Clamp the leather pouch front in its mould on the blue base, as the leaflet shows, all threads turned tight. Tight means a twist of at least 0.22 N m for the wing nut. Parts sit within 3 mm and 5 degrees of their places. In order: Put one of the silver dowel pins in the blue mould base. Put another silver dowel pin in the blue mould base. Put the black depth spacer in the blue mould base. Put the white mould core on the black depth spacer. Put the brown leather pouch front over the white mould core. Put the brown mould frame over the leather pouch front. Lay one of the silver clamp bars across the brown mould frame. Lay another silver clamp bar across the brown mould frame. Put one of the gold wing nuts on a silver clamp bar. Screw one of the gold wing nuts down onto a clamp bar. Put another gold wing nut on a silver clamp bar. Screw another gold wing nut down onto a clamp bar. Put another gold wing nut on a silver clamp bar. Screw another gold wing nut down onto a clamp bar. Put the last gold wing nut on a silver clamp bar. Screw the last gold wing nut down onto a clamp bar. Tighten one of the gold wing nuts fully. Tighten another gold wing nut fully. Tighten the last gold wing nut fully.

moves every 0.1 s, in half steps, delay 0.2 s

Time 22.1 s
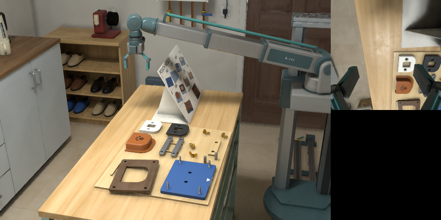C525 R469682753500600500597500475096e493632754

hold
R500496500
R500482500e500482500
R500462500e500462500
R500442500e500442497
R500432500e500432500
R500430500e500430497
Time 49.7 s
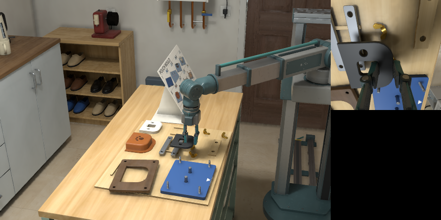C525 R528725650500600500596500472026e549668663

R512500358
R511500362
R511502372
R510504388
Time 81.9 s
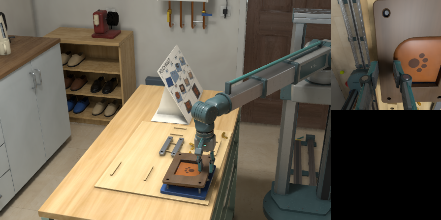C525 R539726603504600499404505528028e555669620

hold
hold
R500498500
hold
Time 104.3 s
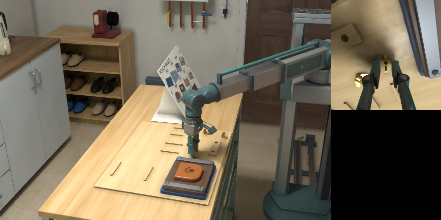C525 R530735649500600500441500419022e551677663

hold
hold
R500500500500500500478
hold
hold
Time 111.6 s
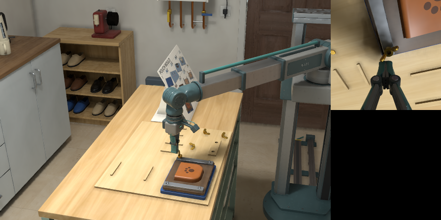C525 R512727639500600499451500413000e534669652

R542500422
R496500413
R461502417
R427502447
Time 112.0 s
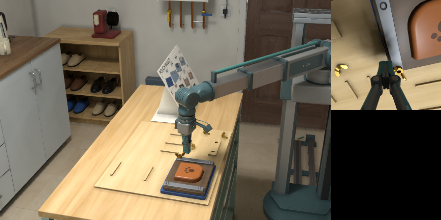C525 R524726635500600500451500413000e544669649

R413502484
R417500529500500500500
R435500562
R473500584
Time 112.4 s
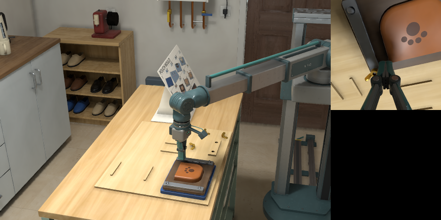C525 R516727625500600500451500413000e536669639

R514500589
R553500573
R580500543
R588500498
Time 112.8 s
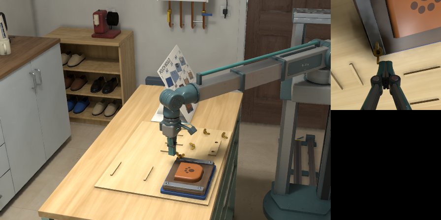C525 R509727635500600500451500413000e530669649

R582500458
R552502429
R515502412
R470502416
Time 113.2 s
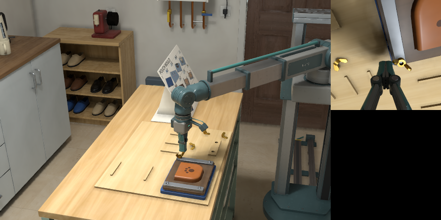C525 R521727639500600500451500413000e542669652

R437502434
R416500473
R412500512
R430500553
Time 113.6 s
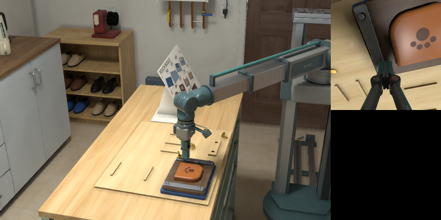C525 R520727626500600500451500413000e540670641

R460500579
R504500587
R542500582
R573500553
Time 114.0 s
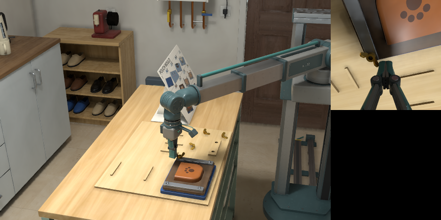C525 R508727630500600500451500413000e529670644

R587500516
R583502471
R565502438
R527502416
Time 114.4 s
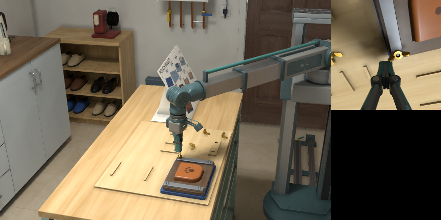C525 R516727641500600500451500413000e538670654

R486502411
R446502428
R420500457
R413500501
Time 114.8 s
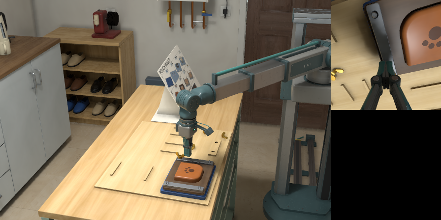C525 R523727630500600500451500413000e544670645

R419500540
R450500572
R485500588
R530500584
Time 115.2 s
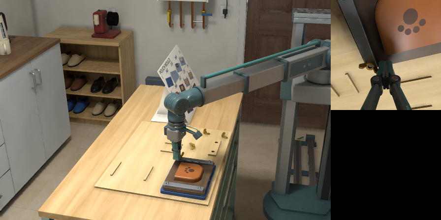C525 R511727627500600500451500413000e532670641

R563500566
R584500527
R589500486
R572502446
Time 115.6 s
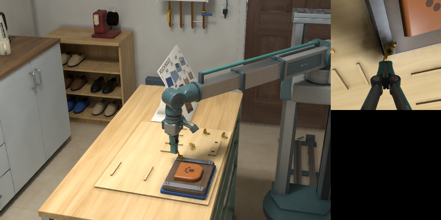C525 R512727639500600500451500413000e533670653

R543502420
R498502412
R458502418
R429500448
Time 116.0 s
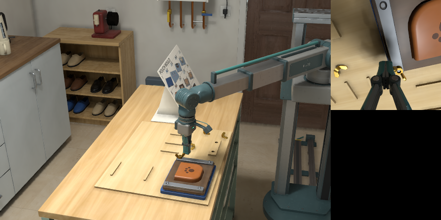C525 R524727635500600500451500413000e544670649

R414500482
R433500513
R460498528
R487480525
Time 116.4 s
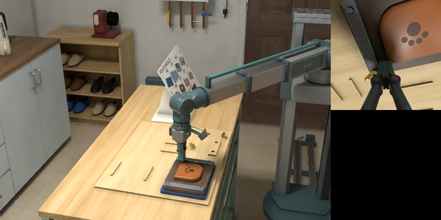C525 R516728625500600500451500413000e536670639

R498460516
R503460510
hold
hold
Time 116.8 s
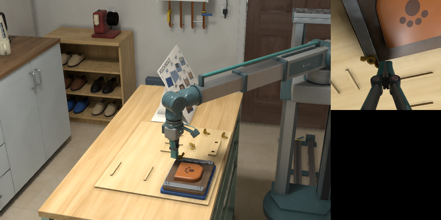C525 R511726628500600500451500413000e531668642

hold
hold
R512494521499496502525
R523490544498490503500
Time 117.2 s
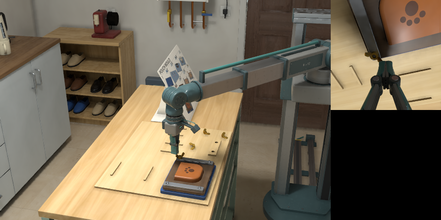C525 R511722629500600500451500413000e532666643

R541488577496478509500
R553490600494468515500
R562496619492456521500
R566498627491448526500
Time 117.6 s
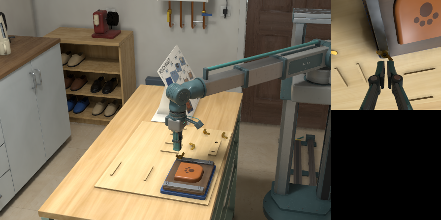C525 R515721636498600498457497410010e535665648

R568500631492442529500
R570500632494438532500
R570500632497436535500
R570498632497436538500
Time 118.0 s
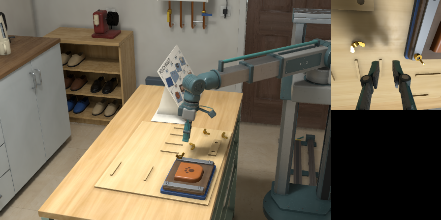C525 R525721655486599491484489402025e552665670

R570498632502436538500
R569498629502440538500
R569500629506444536500
R566506627507452535500
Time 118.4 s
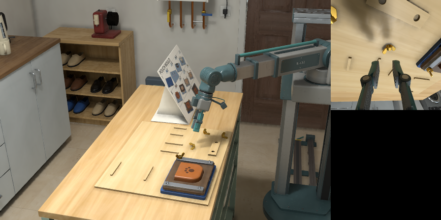C525 R536721676471594482521488403025e573667694

R559520612506460529500
R549538590505470524500
R532550558
R515552531
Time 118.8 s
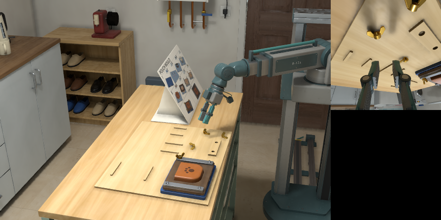C525 R546722695460588475547496412025e591670715

R506538512
hold
hold
R500502500
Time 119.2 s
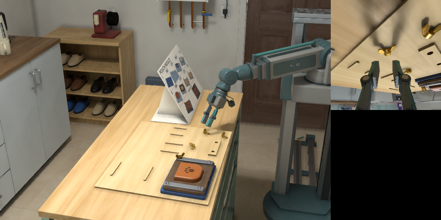C525 R549729701457587474552500415025e597677722

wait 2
R501502498500498500500
R502504497
R502504494502496501500
R502506494
R501514496
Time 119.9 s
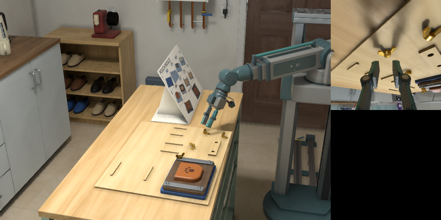C525 R549730701458587474552500415025e597678722

R501522498
R501526498
R500526500
R500522500
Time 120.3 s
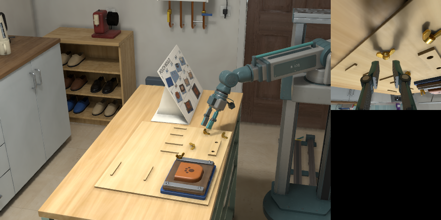C525 R549732700457587474553501415025e597679722

R500520500
R500516500
hold
hold
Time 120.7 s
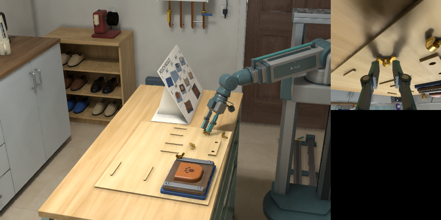C525 R549736700457587474553501415025e597682722

hold
R500500500500500500526
hold
hold
hold
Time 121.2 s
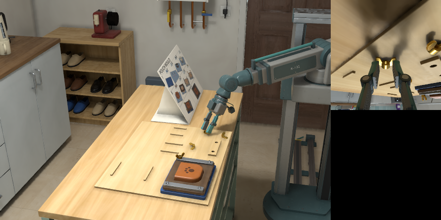C525 R549737700457587474553501416025e597683721

hold
hold
hold
R502504501498510499500
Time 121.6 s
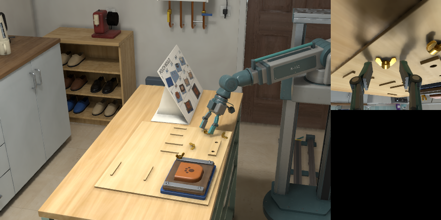C525 R549737700457587474553501416051e597683722

R503508500498518499500
R503510500498518499500
R503510500
hold
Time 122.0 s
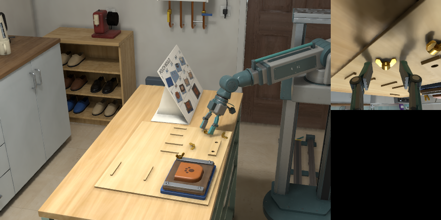C525 R549738700456587475549500413051e598684721

hold
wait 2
R500500500500500500460
R500500500500500500460
R500500500500500500460
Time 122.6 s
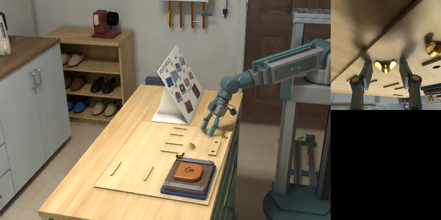C525 R550739700456587477546500411051e598685720

R500500500500500500460
R500500500500500500460
hold
hold
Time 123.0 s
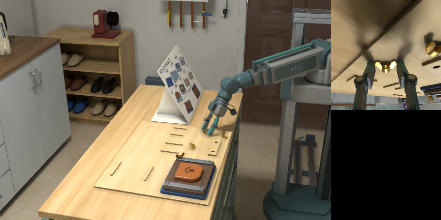C525 R550738700456587477546500411041e598685720

hold
R500476497
R500452490503498502500
R498438459517486515500
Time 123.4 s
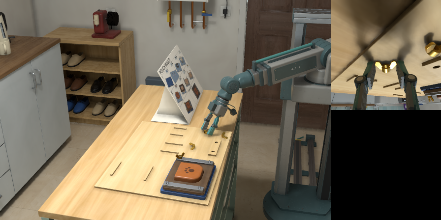C525 R550738700456587477546500411040e598685720

R497442426533472526500
R496462400551458539500
R497478392564448544500
R496490396573446546500
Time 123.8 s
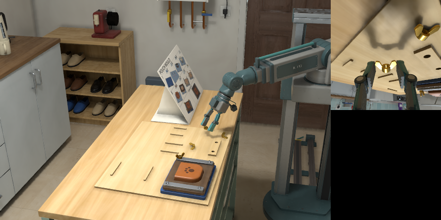C525 R549730693451585482553512416040e600679715

R497494402579446545500
R497496406582448540500
R498496412587450536500
R497496416591454531500
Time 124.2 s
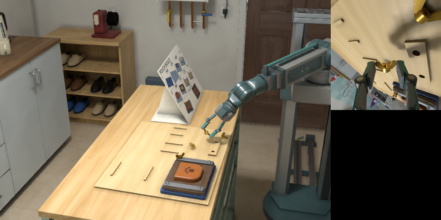C525 R549728677434575497565555447040e606681695

R497496419593458528500
R497494419596464525500
R497496419598468522500
R498494417600472519500
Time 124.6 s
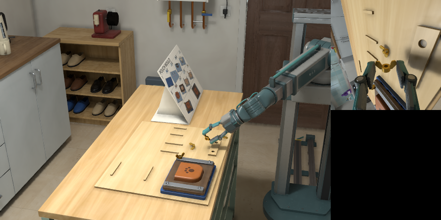C525 R548728664422561513561579498040e610687676

R498496417603476515500
R498496414603482511500
R499496413604488506500
R498496407605494502500
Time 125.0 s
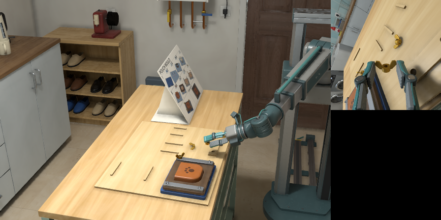C525 R548727651413541528550572549040e613696656

R499496403603498501500
R500498401596502498500
R501502404584504497500
R502508420564506497500
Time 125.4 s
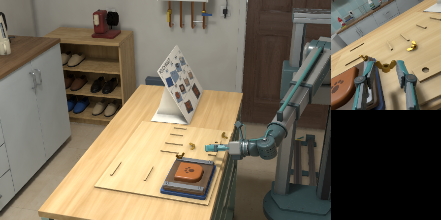C525 R548726637411519542546534582040e612707635

R500514438544504497500
R500514463526504499500
hold
hold
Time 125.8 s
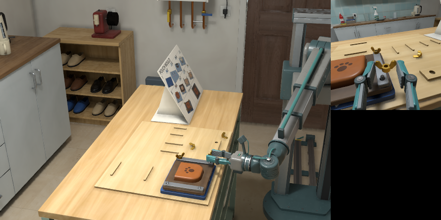C525 R548728624413505549549503587040e610716618

hold
hold
R500502500498498499500
R499506502497498500500
R499510502496500499500
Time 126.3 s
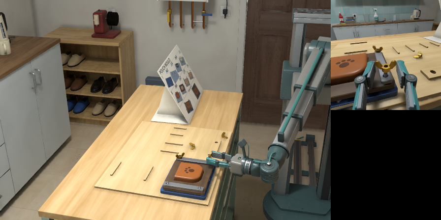C525 R548728623413503549549500587040e609718615

R499512502497500500500
R500512500
R500512500
R500510500
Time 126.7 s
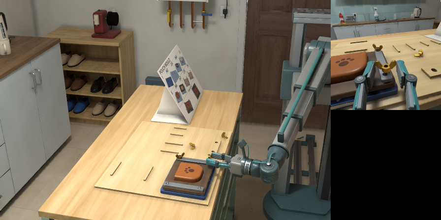C525 R548730623413504549549501587040e609719615

R500500500
hold
hold
hold
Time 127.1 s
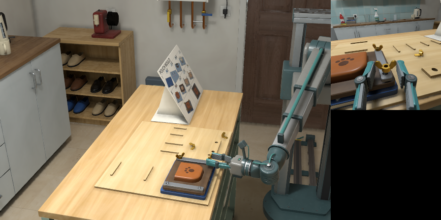C525 R548730623413504549549502587040e609720615

hold
hold
R500500500500500500512
hold
hold
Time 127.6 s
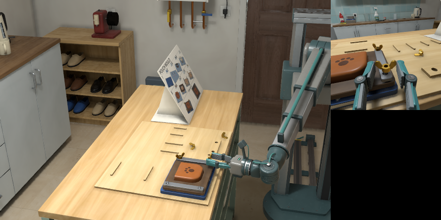C525 R548730623413504549549502587040e609720615

hold
R501498498
R509484494
R517468490
R519466491
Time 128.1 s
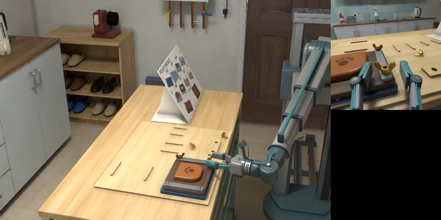C525 R548730623413504549549502587052e609720615

hold
hold
hold
hold
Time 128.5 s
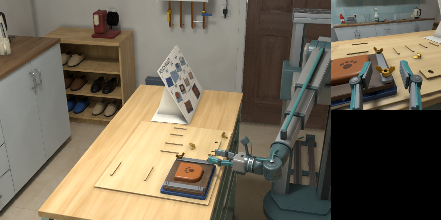C525 R550726622413504549549502587052e612716615

R498496499486500475460
R498494499472500450460
R498490499456500421460
R501492498447500402460
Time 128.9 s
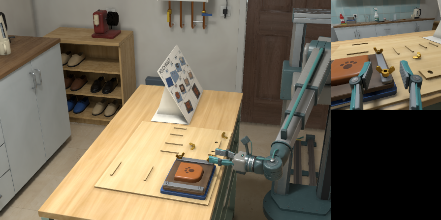C525 R550726622413507549549501587052e612714615

R504494495440498392460
R505494494438498388500
R506492492436498387500
R507490490437498390500
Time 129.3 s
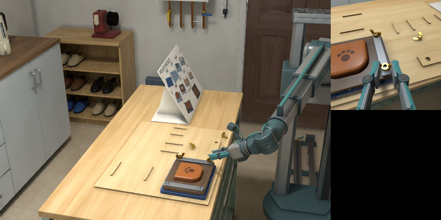C525 R550724622428556542550500586014e604689619

R504486491443498399500
R504484491451498415500
R502486494466498441500
hold
